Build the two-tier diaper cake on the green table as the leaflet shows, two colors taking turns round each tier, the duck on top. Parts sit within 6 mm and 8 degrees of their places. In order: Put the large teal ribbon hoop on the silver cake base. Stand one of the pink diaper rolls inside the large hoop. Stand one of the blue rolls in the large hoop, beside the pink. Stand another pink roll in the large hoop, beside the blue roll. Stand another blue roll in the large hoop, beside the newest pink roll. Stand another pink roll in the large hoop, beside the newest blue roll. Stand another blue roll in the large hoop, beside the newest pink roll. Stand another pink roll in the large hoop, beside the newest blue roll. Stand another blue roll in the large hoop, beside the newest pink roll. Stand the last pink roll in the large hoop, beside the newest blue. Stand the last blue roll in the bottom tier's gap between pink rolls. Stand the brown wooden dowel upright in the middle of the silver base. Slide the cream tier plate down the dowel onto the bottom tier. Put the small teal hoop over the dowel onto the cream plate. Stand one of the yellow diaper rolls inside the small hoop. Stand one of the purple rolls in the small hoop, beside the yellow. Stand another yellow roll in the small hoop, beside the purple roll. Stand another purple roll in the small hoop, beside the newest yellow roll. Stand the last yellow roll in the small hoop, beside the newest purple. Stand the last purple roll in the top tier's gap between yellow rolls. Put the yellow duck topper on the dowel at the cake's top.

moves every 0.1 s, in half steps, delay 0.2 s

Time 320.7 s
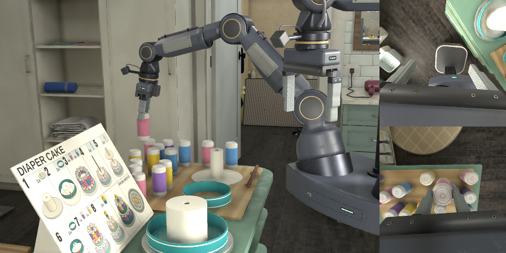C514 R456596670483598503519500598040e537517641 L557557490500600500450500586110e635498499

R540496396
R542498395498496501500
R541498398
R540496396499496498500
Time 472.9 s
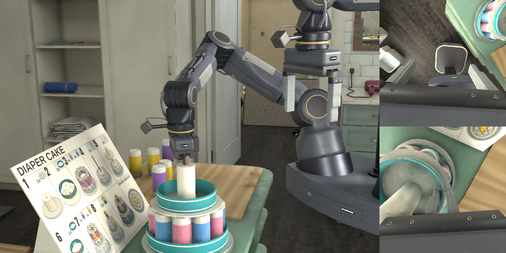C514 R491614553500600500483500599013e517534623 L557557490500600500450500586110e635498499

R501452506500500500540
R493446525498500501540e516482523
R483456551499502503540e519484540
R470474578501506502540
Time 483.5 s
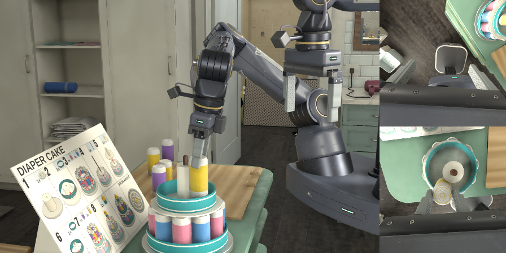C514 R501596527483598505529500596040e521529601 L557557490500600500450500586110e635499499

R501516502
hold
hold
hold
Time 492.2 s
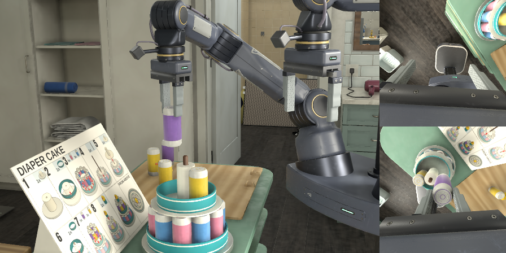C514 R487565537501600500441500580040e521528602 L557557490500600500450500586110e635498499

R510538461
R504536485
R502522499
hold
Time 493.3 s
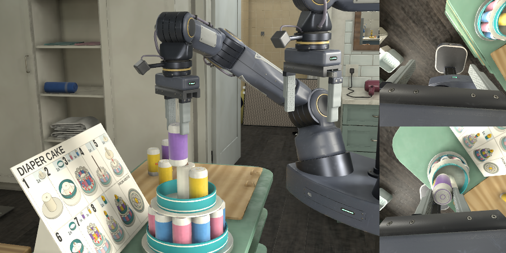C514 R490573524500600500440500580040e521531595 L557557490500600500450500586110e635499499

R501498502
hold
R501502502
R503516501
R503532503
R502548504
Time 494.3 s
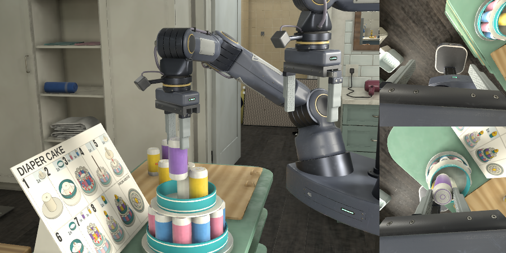C514 R490585525500600500440499580040e517535598 L557557490500600500450500586110e635499499

R503552501
R503542501
R501530502
R501516502
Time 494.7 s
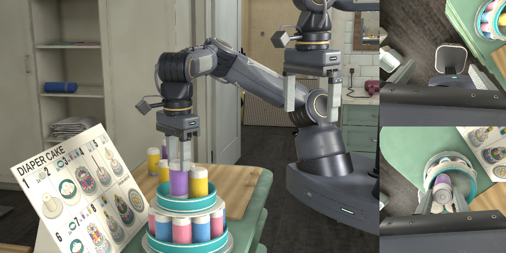C514 R490597525500600500440500580040e515538599 L557557490500600500450500586110e635498499

hold
R503498501
hold
R503498501500500500510
R501498502500500500506
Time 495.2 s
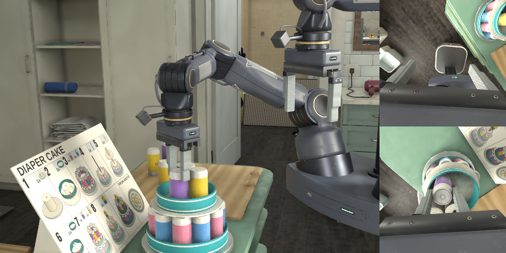C514 R490600525500600500440500580040e514539599 L557557490500600500450500586110e635498499

hold
hold
R503498501
hold
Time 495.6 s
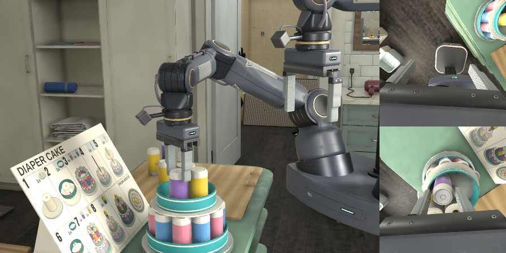C514 R490600525500600500440500580046e514539599 L557557490500600500450500586110e635498499

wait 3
R503474501
R502450504500500500513
R501432513e510480504
R497432529500504500500e508480518
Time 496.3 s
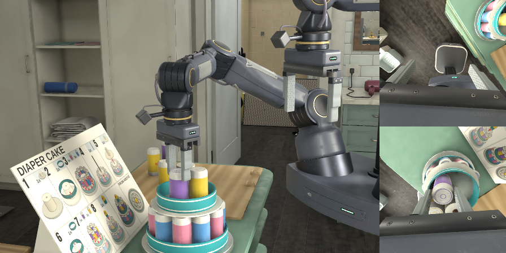C514 R490597525500600500440500580046e516537599 L557557490500600500450500586110e635498499

R489452561500510500500
R485478591500514500500
R483498607500518500500
R483510607500522500500
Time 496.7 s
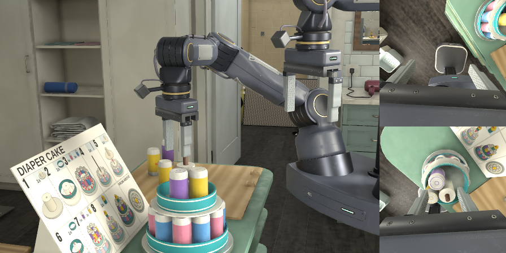C514 R488585534500600500444500583059e518531609 L557557490500600500450500586110e635498499

R481518608499524498500e517488586
R482518606499522498500e521492580
R483520607500522500500e528490575
R484520605500522500500e531488567
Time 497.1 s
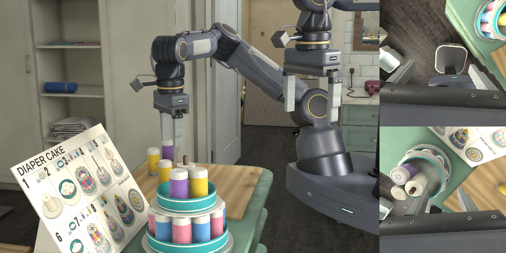C514 R484588557500600499458500591059e522527628 L557557490500600500450500586110e635498499

R483520607502524499500e533488562
R482520610502524499500e532490556
R483520607500522500500e533492551
R483520607500522500500e533492547
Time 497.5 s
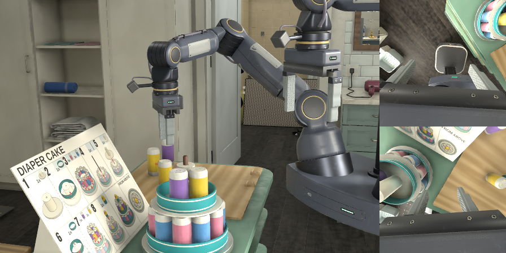C514 R479593580500600500474500596059e529525642 L557557490500600500450500586110e635499499

R483518607501522502500e531494541
R483520607500524500500
R484518605500522500500
R482520606502522499500
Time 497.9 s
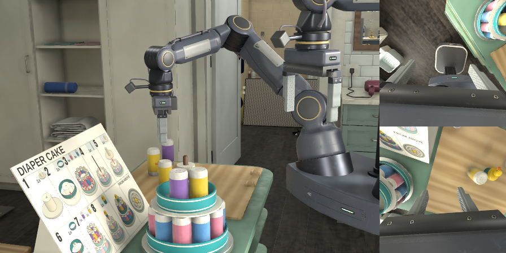C514 R475597603500600499490501600059e537523652 L557557490500600500450500586110e635498499

R482520606502522499500e514510529
R482518606501522502500e513514531
R483520607501524502500e511516530
R484520605500522500500
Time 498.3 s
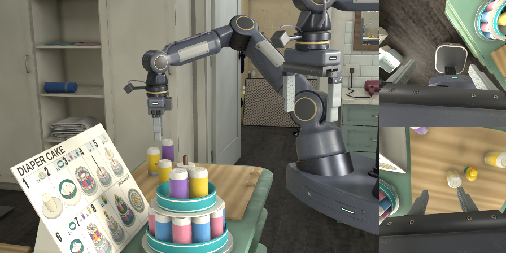C514 R471602626500600500507500600059e541525658 L557557490500600500450500586110e635498499

R484520605500522500500
R485520602500522500500
R484522596503516501500
R487526586503510501500e490536524
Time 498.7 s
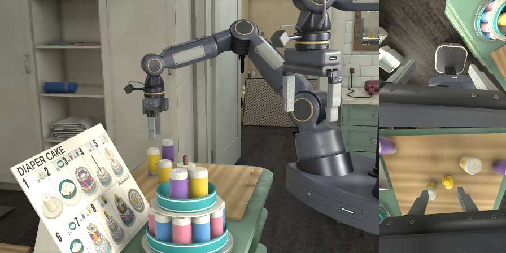C514 R466607649500600499524501597059e541529664 L557557490500600500450500586110e635498499

R490524559501506502500
R497524538
R500512515
R502502504
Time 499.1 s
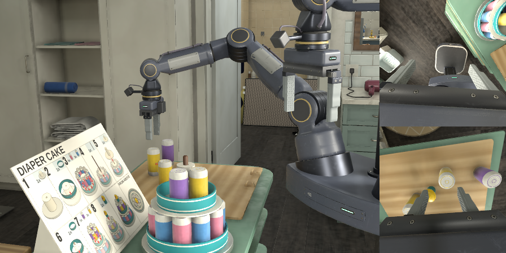C514 R463612665500600499531501595059e540535668 L556557490500600500450500586110e635499499

hold
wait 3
R504498498
R503498497
hold
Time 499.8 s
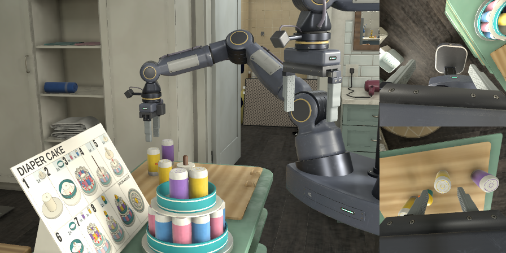C514 R463614666500600500531500595059e540536668 L557557490500600500450500586110e635499499

hold
hold
R504512498
R504530500
R504546500
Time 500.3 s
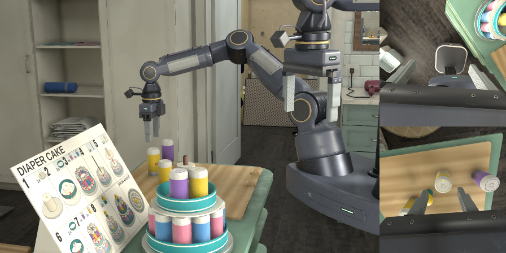C514 R463614666499600500531500595059e539536668 L557557490500600500450500586110e635499499

R502552499
R502542499500500500500
R504528498
R504514498
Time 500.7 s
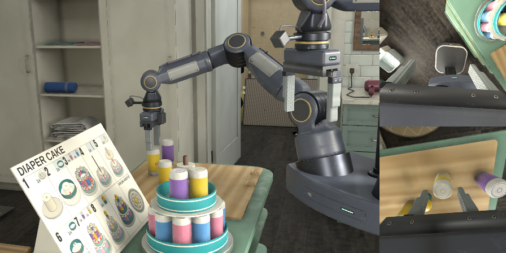C514 R463624666500600500531500595059e537540669 L556557490500600500450500586110e635499499

hold
hold
R502496499500500500474
hold
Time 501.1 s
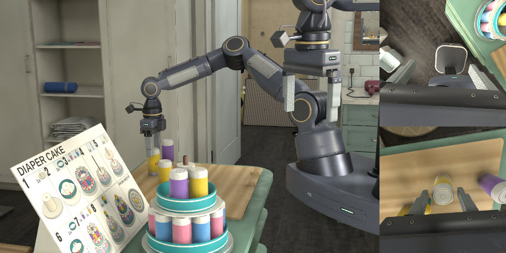C514 R463627666500600500531500595059e537541669 L557557490500600500450500586110e635499499

hold
hold
hold
hold
hold
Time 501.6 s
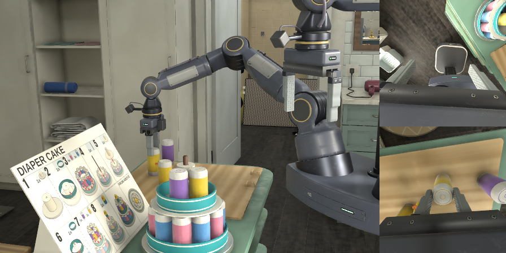C514 R463627666500600500531500595041e537541669 L557557490500600500450500586110e635499499

hold
R502480499500500500493
R503456501e508486499
R502428499e513476495
R504412500e514468487
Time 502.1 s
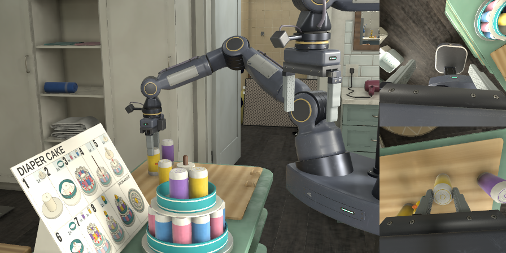C514 R463624666500600500531500595040e538539669 L556557490500600500450500586110e635498499

R505410496e513466484
R505420487e511470485
R506432458e508468479
R511444428e509466475
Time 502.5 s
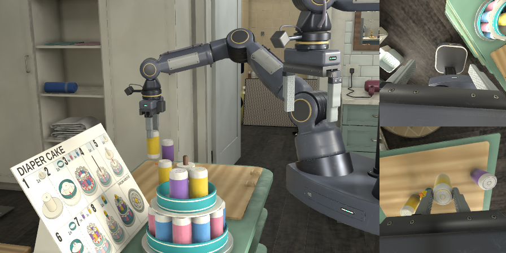C514 R464607666500600500531500595040e541532666 L557557490500600500450500586110e635498499

R516458410e508468473
R518466403e503472472
R517470397e499476472
R516472395e496480471
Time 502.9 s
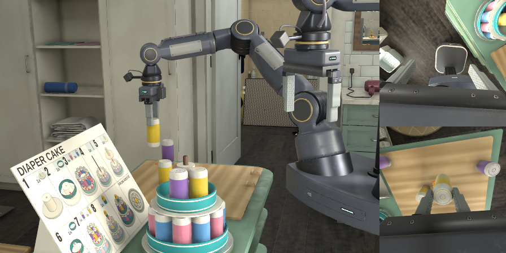C514 R466596650500600500531500595040e543525660 L557557490500600500450500586110e635499499

R517474397e493484473
R519476396
R517476397
R519474396
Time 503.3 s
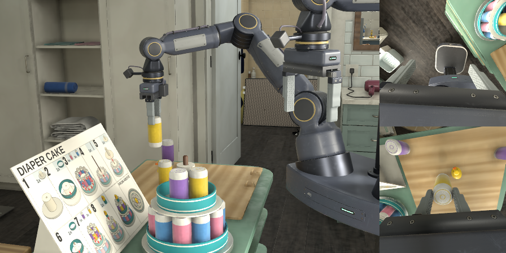C514 R468591631500600500531500595040e542522656 L557557490500600500450500586110e635499499

R517474397
R517474397e473504468
R516476400e471508467
R518476399e469506459
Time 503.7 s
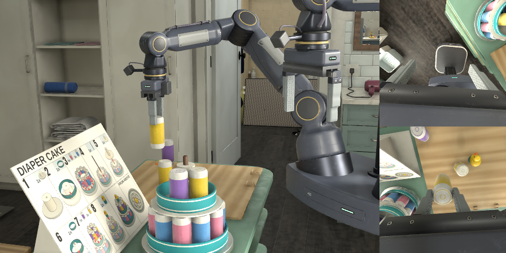C514 R472585606500600500531500595040e537520647 L557557490500600500450500586110e635498499

R517476397e467506453
R516474400e467508449
R516474400e468510444
R518476399e469512437
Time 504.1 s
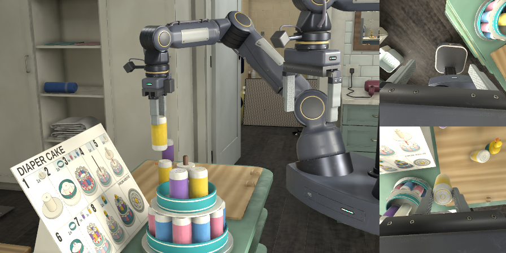C514 R475580584500600500531500595040e530521637 L557557490500600500450500586110e635498499

R517476397e470514430
R518476399e473514427
R518476399e477514421
R516478400e481516415
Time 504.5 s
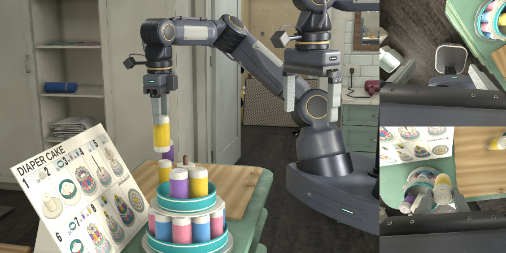C514 R478576564500600500531500595040e525523626 L557557490500600500450500586110e635499499

R516484404e487518414
R514490416e492518421
R512500436e495516441
R508508462e496514465
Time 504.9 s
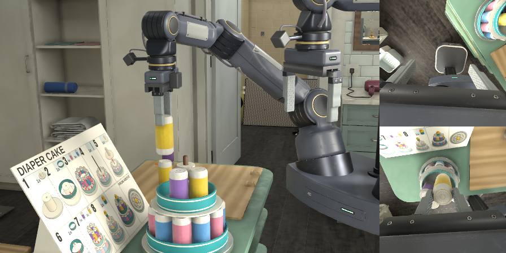C514 R481571540500600500531500595040e521527604 L557557490500600500450500586110e635498499

R503506486
hold
hold
R503498501
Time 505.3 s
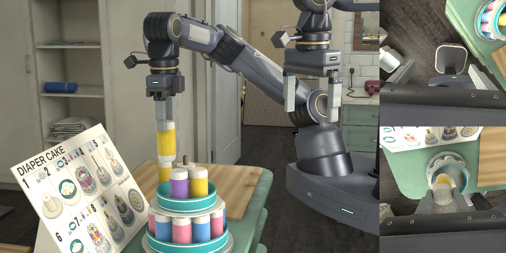C514 R482573533500600500531500595040e521529600 L557557490500600500450500586110e635499499

R503502501
R503516503
R502532506
R502548504
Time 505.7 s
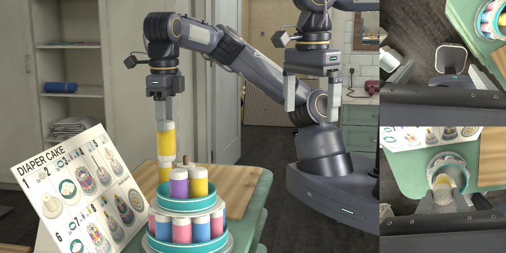C514 R483573533500600500531500595040e521529600 L557557490500600500450500586110e635499499

R503560501
R503566501
R501562502
R501558502e483524507
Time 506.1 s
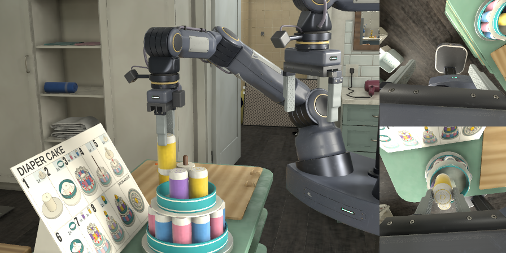C514 R483585533500600500531500595040e519531603 L557557490500600500450500586110e635499499

R503552501
R503542501
R503530501
R503516501
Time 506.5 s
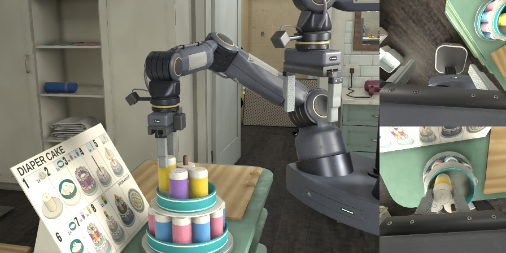C514 R483597533500600500531500595040e516535604 L557557490500600500450500586110e635499499

hold
hold
hold
hold
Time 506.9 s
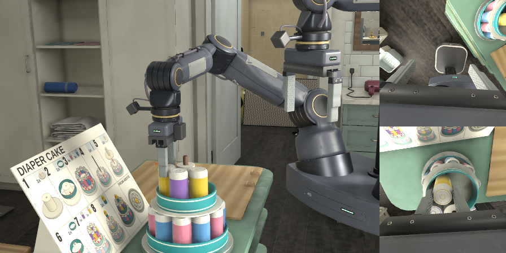C514 R483600533500600500531500595040e516536604 L557557490500600500450500586110e635499499

hold
R502498504
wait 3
R501498502500500500510
R501498502500500500507
hold
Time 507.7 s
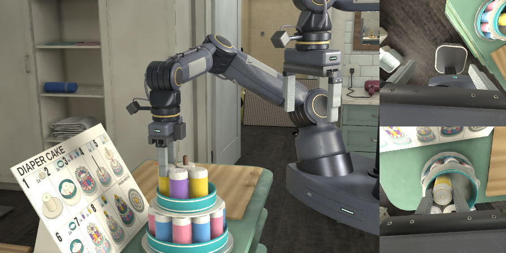C514 R483600534500600500531500595040e516535605 L557557490500600500450500586110e635499499

hold
hold
hold
hold
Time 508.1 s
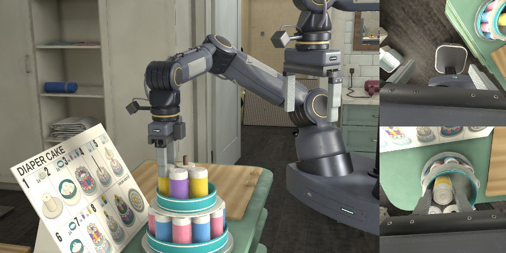C514 R482600534500600500531500595047e516536605 L557557490500600500450500586110e635499499

hold
R503474501
R502452504500498500512
R497446514
R488458533501496502500
R477476564501484506500e503488549
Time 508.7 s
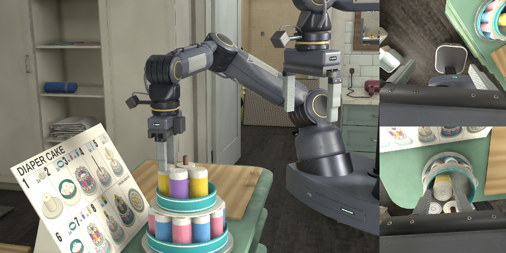C514 R482594534500600500530500595047e517533605 L557557490500600500450500586110e635499499

R469498589502474510500e505490572
R462512601502466510500e508490579
R464518598502464510500e511494578
R464522598501464513500
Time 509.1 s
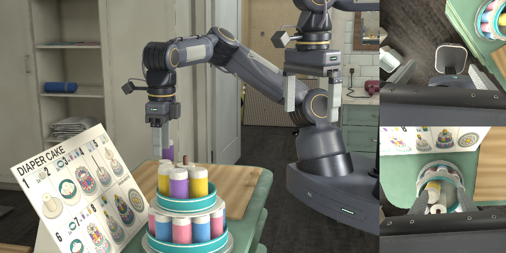C514 R477591549495600501517500599059e519530619 L557557490500600500450500586110e635498499

R464524598499464513500
R465522596499464513500
R464522598499464513500e522504573
R462522594498464512500e519512570
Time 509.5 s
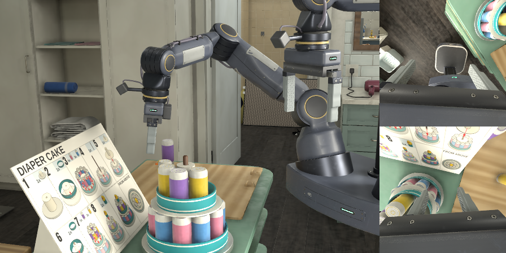C514 R468596570486599498489501599059e524528636 L557557490500600500450500586110e635498499

R458524594498464510500e519518566
R451524590496464510500e514524559
R447524585496464510500e508534553
R435526578495464513500e495548545
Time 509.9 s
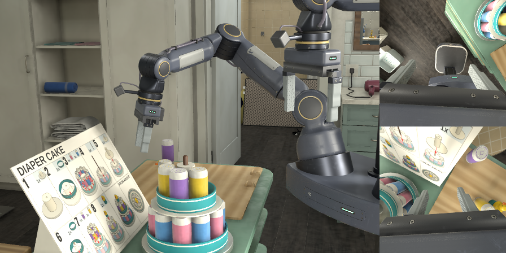C514 R459601590479598491463500593059e528532650 L557557490500600500450500586110e635498499

R426528562494466511500e480562530
R419526539495470509500e464568507
R421528518497474508500e455568487
R443528505498484505500
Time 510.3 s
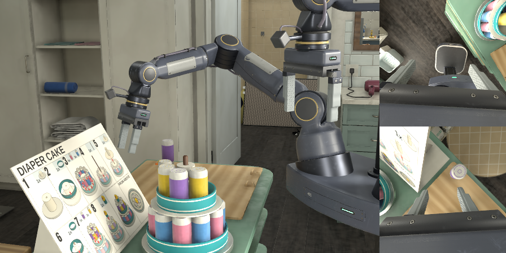C514 R444607606476595481440501580059e524544656 L557557490500600500450500586110e635499499

R468526503
R489512500
R499502498
hold
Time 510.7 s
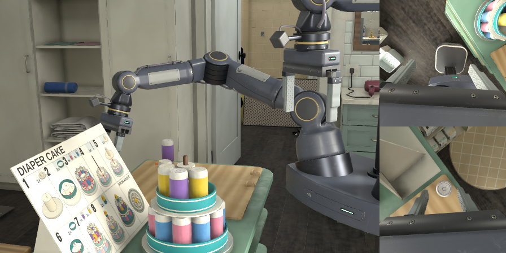C514 R433613607475594477433501574059e518552654 L556557490500600500450500586110e635499499

hold
hold
hold
hold
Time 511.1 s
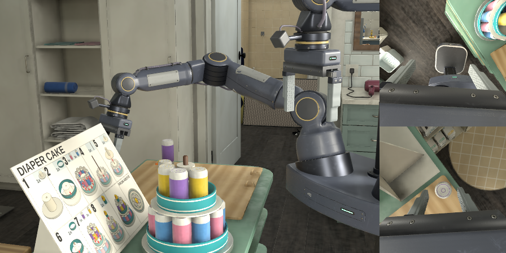C514 R433613607475594477433500574059e518552653 L557557490500600500450500586110e635499499

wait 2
R504514498
R504530498
R503546501
R502550499
R502544499
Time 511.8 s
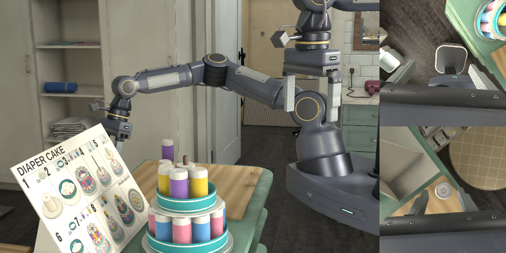C514 R433618607475594477433500574059e518554654 L557557490500600500450500586110e635499499

R503528501
R503514501
hold
R504498498
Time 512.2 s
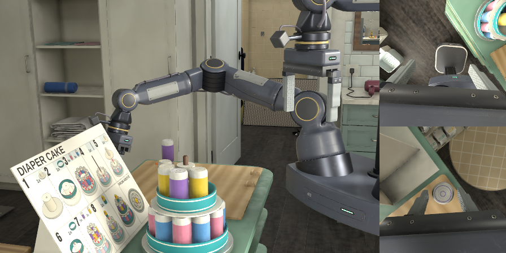C514 R432627607475594477433500574059e517557654 L556557490500600500450500586110e635499499

R504496498500500500475
hold
hold
hold
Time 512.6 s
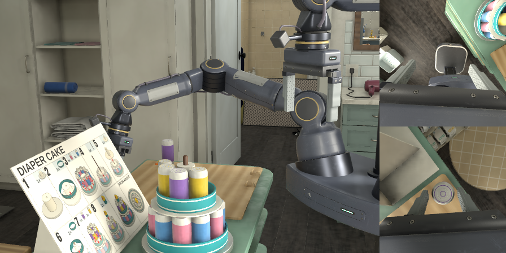C514 R433627607475594477433500574051e517557654 L557557490500600500450500586110e635499499

hold
hold
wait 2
R502478499501500502492
R506456499501498502500e506486504
